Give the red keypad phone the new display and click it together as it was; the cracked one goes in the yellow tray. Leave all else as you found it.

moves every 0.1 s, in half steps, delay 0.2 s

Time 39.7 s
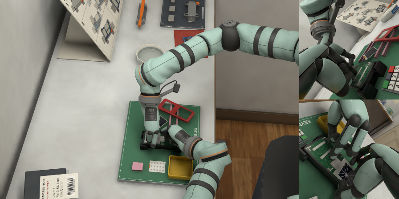C548 R505791467500600501496501400023t513513591i514561591m505537559e564743530 L516789466462585537560553440000t518463568i514459605m505463563e525751366

R498494499503500499500
R498492499504500500500t500506498i501494498m500500499
R501492498506500501500t500507498m500500498
R501492498507500499500t500509497i501492497
Rt500510497i502491497m500500498 Li500501499
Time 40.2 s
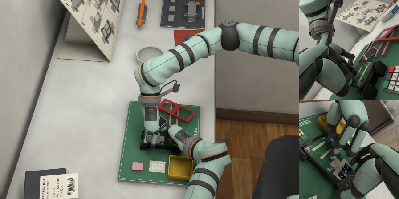C548 R505791467500600502496502400023t514514592i514561592m505537559e563743530 L516789466462585537561553440000t518463568i514459605m505463563e525751366

R500490500504500500500t500511496
Rt500512496i502490497 Li500502499
R501490498
R501490498503500499500t500513494i502488496m500501499
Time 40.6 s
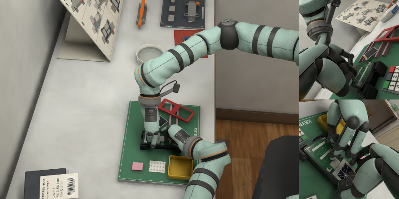C548 R505790467500600507496507400023t514514592i514561592m505537556e562741529 L515789466462585537560553440000t518463568i514459605m505463563e525751366

R501490498504500500500
R500488500t500515493i502487495m500501498 Li500503499
R501494503t501510497i501491496
R499500502503500499500t500495502i498508503m500500505 Li501505499
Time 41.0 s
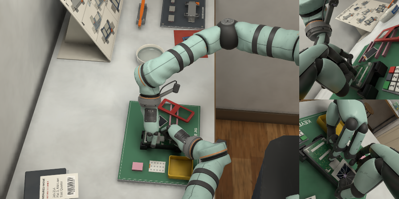C548 R505789467500600508496508400014t514520590i515556590m505537555e562740529 L515789466462585537560553440000t518463568i514459605m505463563e525751366

R499500502t500493503m500499506 L495518502i501506498
Rt499493503m500499503 Li501504499
Rt500497502m500499504 Li500502499
Rm500500503 L500498500500500500500
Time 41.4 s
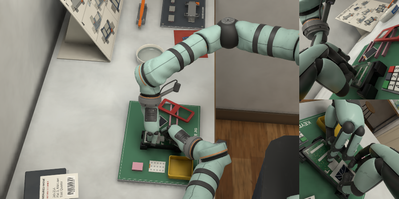C548 R505789467500600510496510401007t514526588i515553589m505537557e561740529 L516789466462585537560553440000t518463568i514459605m505463563e525751366

Rt500499500 Li500503499
hold
Li500502499
Li500501500
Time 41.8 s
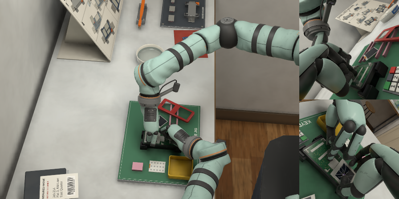C548 R505789468501600510496510401014t514521591i514558591m505536562e562740529 L515789466462585537560553440000t518463568i515461604m505463563e525751366

Rt500497500i500503500 Li500501500
Rt499492500i499508500
Rt498491500i499509500
Ri499506500 Li499500500
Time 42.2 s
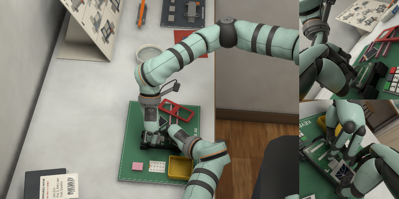C548 R505789468500600510496510401016t514520590i514559591m505537562e562739529 L515789466462585537560553440000t518463568i515461604m505463563e525751366

Rt500497500 Li499500500
Li499500500
Li499500500
Li499500500
Li499500500
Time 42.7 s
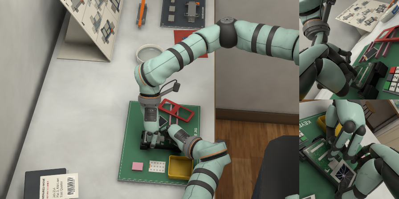C548 R505789467501600510496510401028t513511590i513567591m505537562e562739529 L515789466462585537560553440000t518463568i514460604m505463563e525751365

Li499500500
Li499500500
L500502500i500499500
R502500501491500500500 L500510500
R502502501481498502500 L502518501i500499500
R502504501486498502500 L500520500i500498501
R499508502
R499508502498500499500
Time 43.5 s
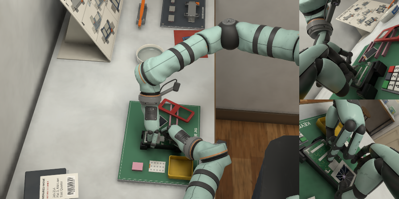C548 R505789467500600503496503400028t513511590i513567591m505537562e563742530 L515789466461584537560554441000t518463568i514460605m505463563e525752365

R499506502 Li500502499
Li500503499
hold
Ri501495500 Li501505498
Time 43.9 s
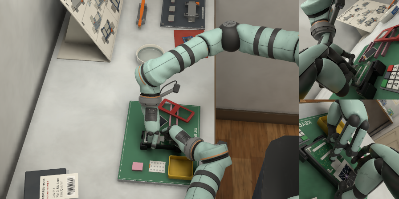C548 R505791467500600500497500400028t513511590i513567591m505537562e564744530 L516789466461584538560554441000t518463568i514457605m505463563e525752365

Li500503499
Ri501495500
Ri500495500 Li501506498
Rt500502500i500499500 Li501504499
Rt500504500i500498499m500500499 Li501505499
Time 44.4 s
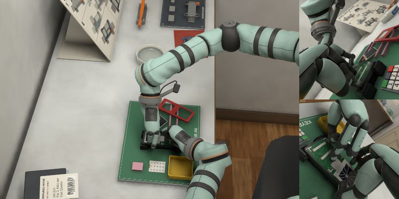C548 R505791467500600500497500400026t513511590i514563591m505537562e564744530 L516789466461584538560554441000t518463568i514457605m505463563e525752365

Rm500500498 Li501505498
Rt500505499i500496499m500500497 Li501506498
Li501505498
hold
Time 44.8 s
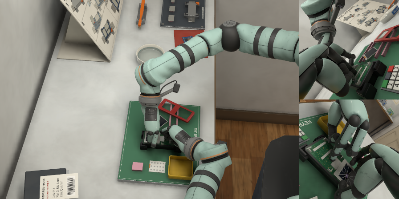C548 R505791467500600500497500400024t513513591i514561591m505537561e564744530 L516789466461584538560554441000t518463568i514458605m505463563e525752365

Li501505498
Li501505498
hold
hold
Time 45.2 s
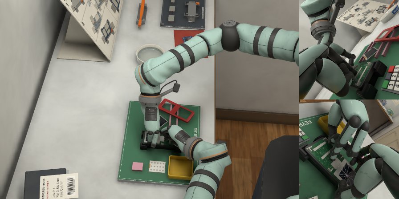C548 R505791467500600500497500400023t513513591i514561591m505537559e564744530 L515789466461584537560554441000t518463568i514460604m505463563e525752365

R498496499
R498494499503500499500
R498492499506500501500
R498492499506500501500
R499492497505500498500t499505498i501494498m500500499
R498492499505500498500t499507497i501493498m500500498
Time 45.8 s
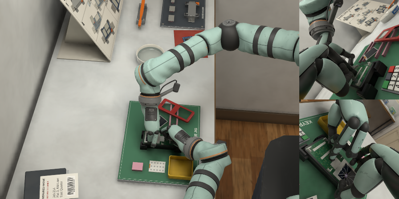C548 R505790467500600503497503400023t514513592i514561592m505537559e563743530 L515789466461584538560554441000t518463568i514460604m505463563e525752365

R500492500504500500500
R500492500504500500500t499508497i501492498
R500496500504500500500t501506499i501495499m500500499
Rt500498502i499504502m500500505 Li501504498
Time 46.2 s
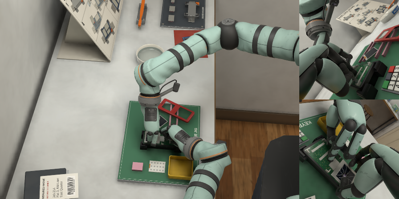C548 R505789467500600507497507400015t513519589i515555590m505537557e562741529 L515789466461584538560554441000t518463568i515460604m505463563e525752365

Rt501497502
Rt500498501
Li500503498
L499498502500500500500
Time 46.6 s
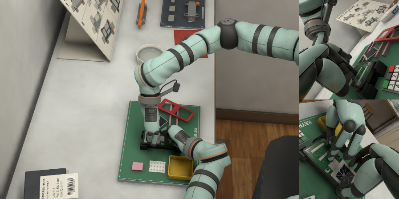C548 R505789467500600508497508400016t514519591i514558592m505537561e562740529 L515789466461584538560554441000t518463568i515460604m505463563e525752365

hold
Li500503498
Li500503498
Li500502499
